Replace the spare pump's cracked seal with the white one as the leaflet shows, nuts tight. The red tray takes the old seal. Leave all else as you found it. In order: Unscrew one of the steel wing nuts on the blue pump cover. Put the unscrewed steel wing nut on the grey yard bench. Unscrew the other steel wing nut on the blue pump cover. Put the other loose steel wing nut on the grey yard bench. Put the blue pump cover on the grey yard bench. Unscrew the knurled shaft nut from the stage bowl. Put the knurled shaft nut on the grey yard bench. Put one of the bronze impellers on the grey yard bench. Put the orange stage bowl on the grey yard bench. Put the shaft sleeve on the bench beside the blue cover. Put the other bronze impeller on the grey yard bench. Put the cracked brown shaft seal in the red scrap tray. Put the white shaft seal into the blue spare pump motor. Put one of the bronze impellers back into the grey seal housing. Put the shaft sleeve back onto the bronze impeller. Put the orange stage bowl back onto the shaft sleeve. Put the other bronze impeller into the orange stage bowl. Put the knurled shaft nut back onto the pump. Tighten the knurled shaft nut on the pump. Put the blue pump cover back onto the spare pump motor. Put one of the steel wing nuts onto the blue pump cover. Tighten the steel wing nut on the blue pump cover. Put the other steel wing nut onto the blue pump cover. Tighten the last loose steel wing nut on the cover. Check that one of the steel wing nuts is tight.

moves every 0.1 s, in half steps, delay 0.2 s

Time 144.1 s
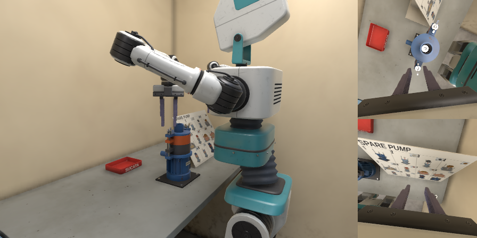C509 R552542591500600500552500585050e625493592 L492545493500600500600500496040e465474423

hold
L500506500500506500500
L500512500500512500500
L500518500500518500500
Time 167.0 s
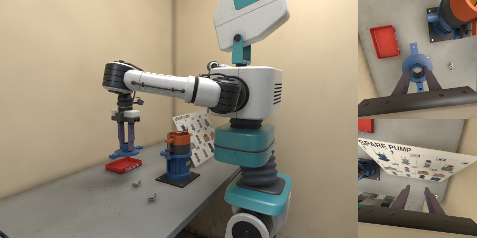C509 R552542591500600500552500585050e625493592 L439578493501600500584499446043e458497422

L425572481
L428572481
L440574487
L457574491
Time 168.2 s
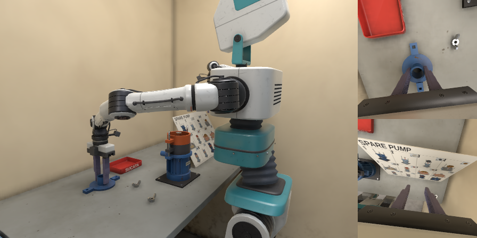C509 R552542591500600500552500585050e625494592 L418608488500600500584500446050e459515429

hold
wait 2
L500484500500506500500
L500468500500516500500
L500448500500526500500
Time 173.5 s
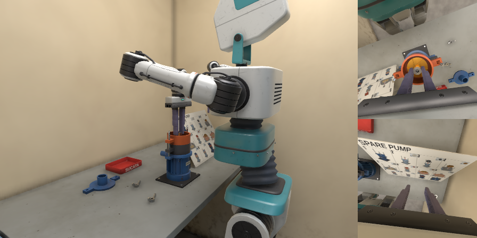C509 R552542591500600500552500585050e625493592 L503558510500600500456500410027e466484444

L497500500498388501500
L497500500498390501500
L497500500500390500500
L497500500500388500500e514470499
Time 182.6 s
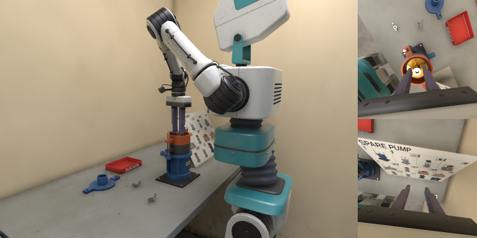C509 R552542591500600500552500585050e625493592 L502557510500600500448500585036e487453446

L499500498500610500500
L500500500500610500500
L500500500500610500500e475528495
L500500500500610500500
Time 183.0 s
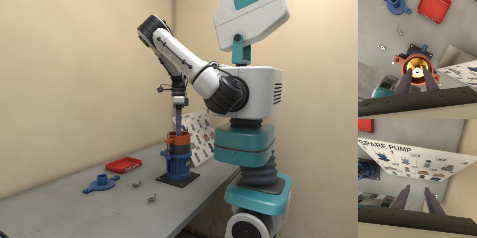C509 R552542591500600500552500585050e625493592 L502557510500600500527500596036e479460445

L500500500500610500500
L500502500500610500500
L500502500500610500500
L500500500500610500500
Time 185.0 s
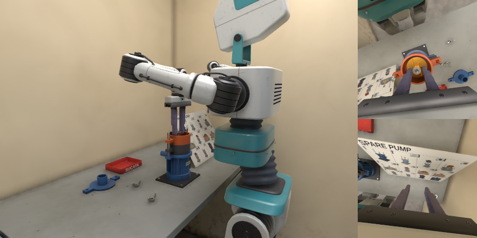C509 R552542591500600500552500585050e625493592 L502557510500600500430500428036e465486445

L500500500
hold
hold
hold
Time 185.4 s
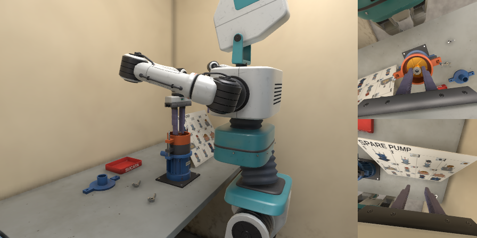C509 R552542591500600500552500585050e625493592 L503557510501600500430501428026e465486444

L497500500498492501500
L497500500498454501500
L497500500498412501500
L497500500500394503500e507474496
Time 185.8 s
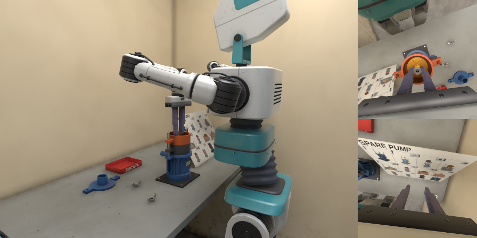C509 R552542591500600500552500585050e625493592 L503557510501600500441500419026e465486445

L497500500500390503500
L497500500498390501500
L497500500500390500500e509474498
L497500500500388500500
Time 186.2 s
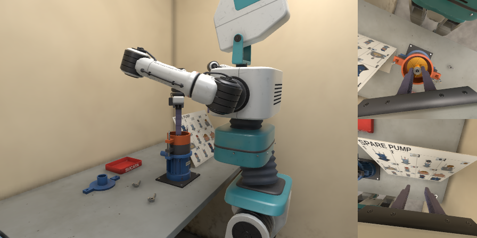C509 R552542591500600500552500585050e625493592 L503557510500600500518500402026e467481444

L497500500500388500500
L498500501500390500500e514470501
L498500501498390501500
L497500503498390501500
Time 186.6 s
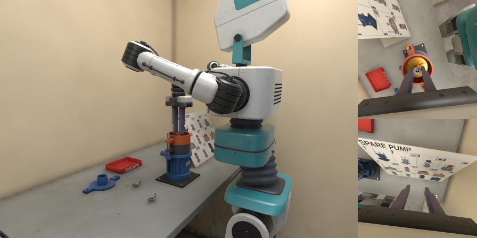C509 R552542591500600500552500585050e625493592 L503557510500600500589500455026e469475444

L497500503500390500500
L496500501500388500500e520468499
L496500501500388500500
L496500501501390502500
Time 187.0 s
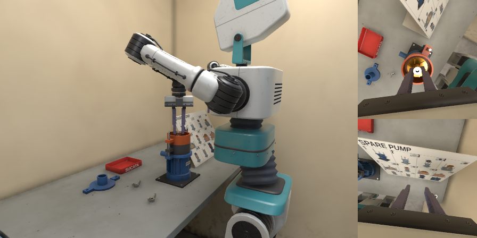C509 R552542591500600500552500585050e625493592 L503557510501600500597500526026e472469444

L496500501500390503500
L496500501498390501500
L496500501500388500500e531462503
L496500501500388503500
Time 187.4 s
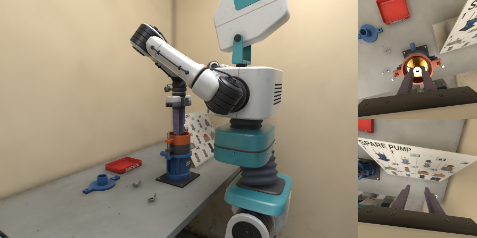C509 R552542591500600500552500585050e625493592 L503557510501600500537500593026e477463444

L494500499500390503500
L494500499498390501500
L494500499498396501510
L494500499498428501500
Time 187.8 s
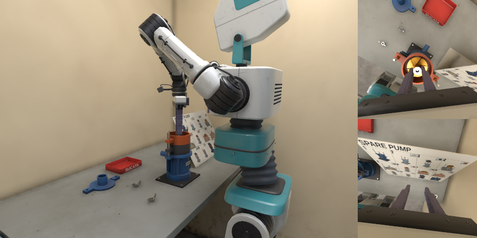C509 R552542591500600500552500585050e625493592 L503557510501600500466500594026e484455445

L494500499498464501500
hold
hold
hold
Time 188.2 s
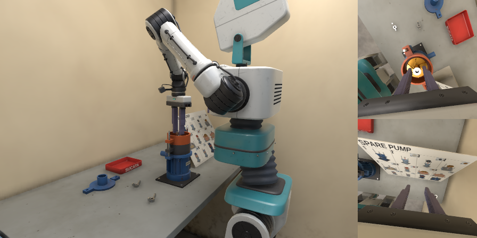C509 R552542591500600500552500585050e625493592 L502557510500600500436500577036e488452446

hold
hold
L500500500500544500500
L500500500500588500500
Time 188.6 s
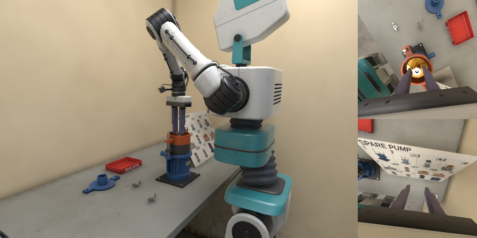C509 R552542591500600500552500585050e625493592 L502557510500600500436500577036e488452446

L500500500500604500500
L500500500500606500500
L500500500500606500500
L500500500500606500500
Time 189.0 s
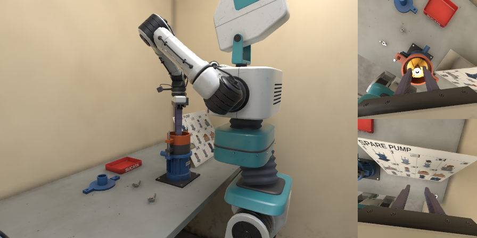C509 R552542591500600500552500585050e625493592 L502557510500600500504500600036e481459445

L500500500500606500500e476528496
L500500500500606500500
L500500500500606500500
L500500500502606499500
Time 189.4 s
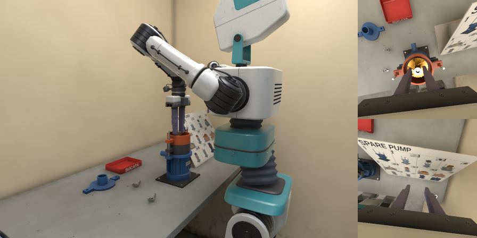C509 R552542591500600500552500585050e625493592 L502557510500600500575500566036e475465444

L500500500502606499500e482526497
L500502500500606500500
L500502500500606500500
L500500500500606500500
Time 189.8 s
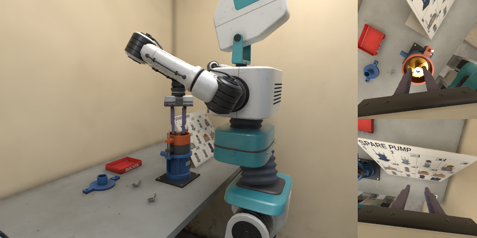C509 R552542591500600500552500585050e625493592 L502557510500600500600500492036e471472444

L500500500500606500500
L500500500500606500500e493522504
L500500500500606500500
L500500500500606500500
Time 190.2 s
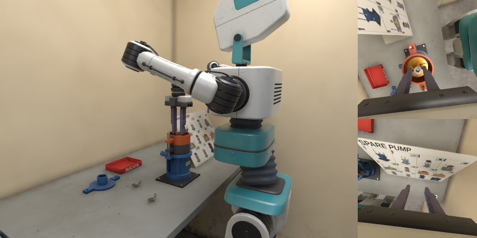C509 R552542591500600500552500585050e625493592 L502557510500600500563500423036e468478444

L502502499500606500500
L500500500500606500500e494518502
L500500500500606500500
L500500500500606500500
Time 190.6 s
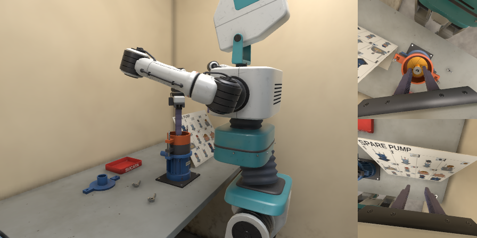C509 R552542591500600500552500585050e625493592 L502557510500600500478500402036e466483444

L500500500500606500500
L500500500500606500500e497514503
L500500500501606502500
L500500500501606502500
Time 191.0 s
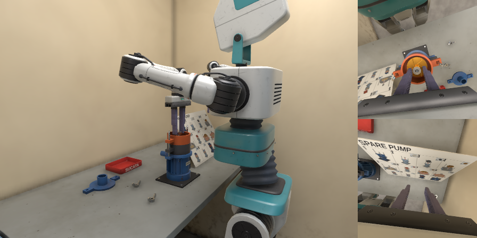C509 R552542591500600500552500585050e625493592 L502557510500600500414500448036e465487444

L500500500498606501500
L500500500498600501464
L500502500500568500500
L500500500500532500500
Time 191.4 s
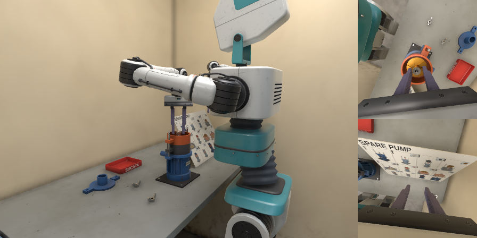C509 R552542591500600500552500585050e625493592 L502557510500600500401500514036e464491445

L500500500500512500500
hold
hold
hold
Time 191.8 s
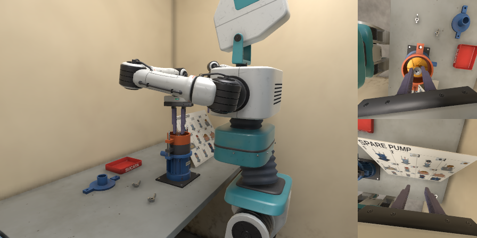C509 R552542591500600500552500585050e625493592 L503557510500600500404501530026e464492445

hold
L496500501501454502500e503484497
L496500501500410500500
L496500501500394500500
L496500501498392501500
L496500501498392501500
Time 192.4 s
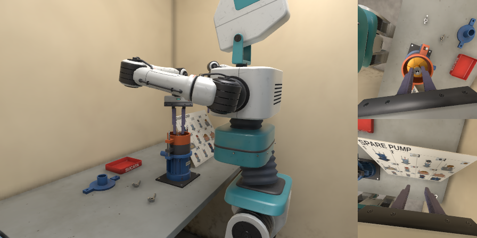C509 R552542591500600500552500585050e625493592 L503557510501600500401501488026e464490445

L496500501501392502500e506476498
L496500501501392502500
L496500501498392501500
L496500501498392501500e508476501
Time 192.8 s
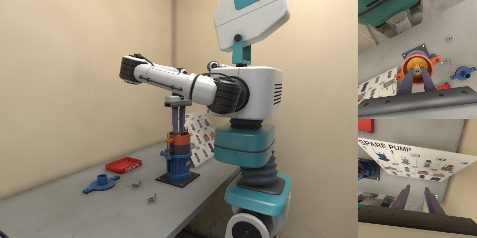C509 R552542591500600500552500585050e625493592 L503557510501600500439500421026e465486444

L496500501501392502500
L496500501501392502500
L496500501498392501500
L496500501498392501500e512470498
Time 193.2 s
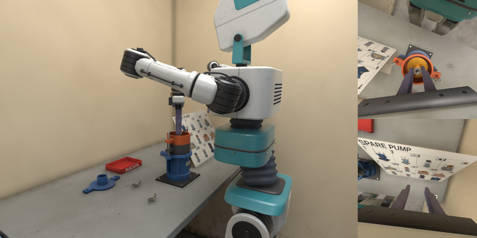C509 R552542591500600500552500585050e625493592 L503557510500600500514500401026e467481444

L496500501500392500500
L496500501500392500500
L497500500498392501500
L497500500498392501500
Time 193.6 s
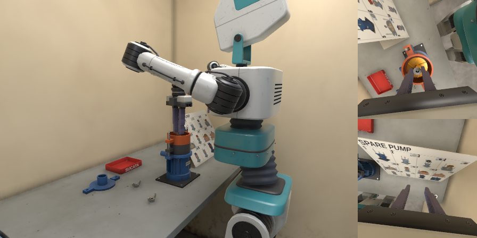C509 R552542591500600500552500585050e625493592 L503557510501600500580500441026e469476444

L497500500500392500500e517466499
L496500501501392502500
L496500501498392501500
L497500500498394501500
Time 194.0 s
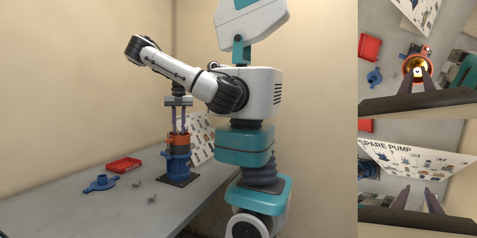C509 R552542591500600500552500585050e625493592 L503557510500600500599499516026e472469444

L497500500500394503500
L497500500500392503500e527462501
L497500500498392501500
L497500500498394501500
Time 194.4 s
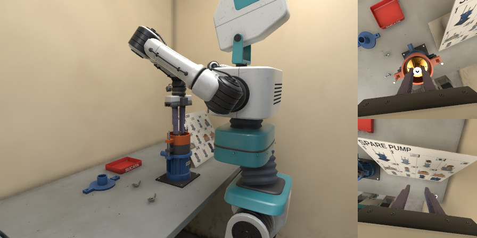C509 R552542591500600500552500585050e625493592 L503557510501600500549500587026e476463444

L497500500498398501500
L497496500498422501500
L497494500501452502500
L497496500501478502500
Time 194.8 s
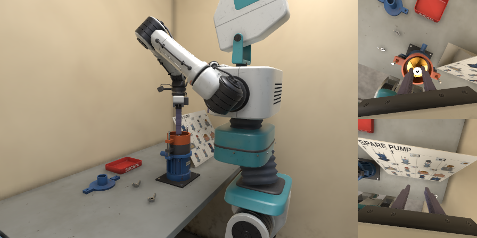C509 R552542591500600500552500585050e625493592 L503557510501600500485500599026e482457445

hold
hold
L497482500498506501500
L496464498500514500500
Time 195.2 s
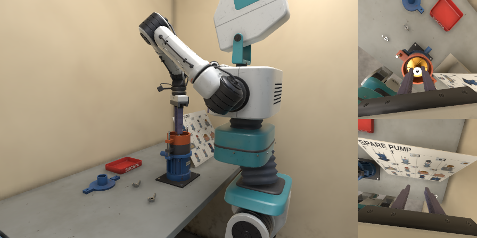C509 R552542591500600500552500585050e625493592 L503556510500600500470500595026e483456445

L492454491500524500500
L484456480500530500500
L467470460500532500500
L452486441500534500500
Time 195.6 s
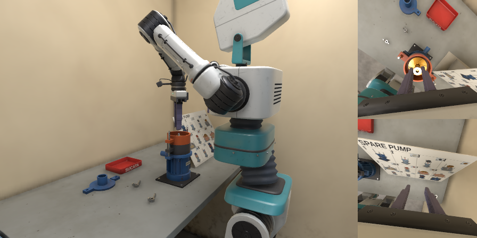C509 R552542591500600500552500585050e625493592 L500547507500600500486500599026e482454439

L446496431500536500500e472512422
L445500429500538500500
L448506434498538501500
L451516440497536500500
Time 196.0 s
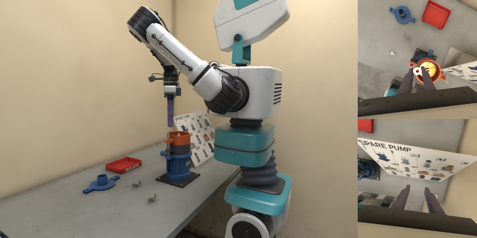C509 R552542591500600500552500585050e625493592 L491546495500600501509499600026e475457422

L458538449497536500500
L466560458498538501500
L471574464500538503500
L473578467500536500500
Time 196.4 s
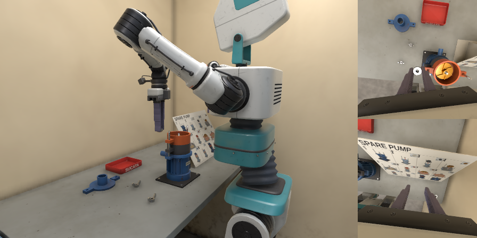C509 R552542591500600500552500585050e625493592 L481552483500600500537500593026e470466410

L475580469500536500500e482540481
L473578467500536500500e485538481
L475578469501536502500e480554475
L473580467501536502500e479570471
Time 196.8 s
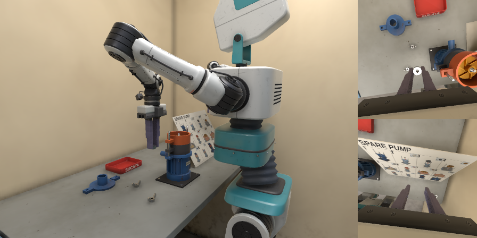C509 R552542591500600500552500585050e625493592 L475569476500600500562500579026e465475406

L473580467500536500500e482576468
L473578467500536500500e488570473
L475578469501538502500e493566469
L476578471501536502500e496558480
